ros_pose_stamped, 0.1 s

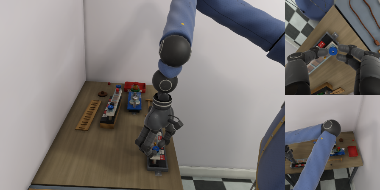R 495 122 82, 0 0 -100, 33 94 0, 24, tips 0 -23 158, 15 24 160, -15 22 160. Base. Camera 265 726 611, 40 -80 -45, -87 -48 8
pose: {position: {x: 0.4954, y: 0.1218, z: 0.0820}, orientation: {x: -0.166, y: -0.986, z: -0.001, w: 0.001}}
gripper: {position: 0.0238}
thumb: {thumb_x: 0.0000, thumb_y: -0.0232, thumb_z: 0.1584}
index: {index_x: 0.0152, index_y: 0.0240, index_z: 0.1604}
middle: {middle_x: -0.0152, middle_y: 0.0221, middle_z: 0.1603}
base: {forward: 0.0000, left: 0.0000, turn_left: 0.000}

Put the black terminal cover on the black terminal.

pose: {position: {x: 0.4956, y: 0.1217, z: 0.0817}, orientation: {x: -0.166, y: -0.986, z: -0.001, w: 0.001}}
gripper: {position: 0.0252}
thumb: {thumb_x: 0.0000, thumb_y: -0.0252, thumb_z: 0.1584}
index: {index_x: 0.0152, index_y: 0.0240, index_z: 0.1594}
middle: {middle_x: -0.0152, middle_y: 0.0241, middle_z: 0.1603}
base: {forward: -0.0001, left: 0.0000, turn_left: 0.000}
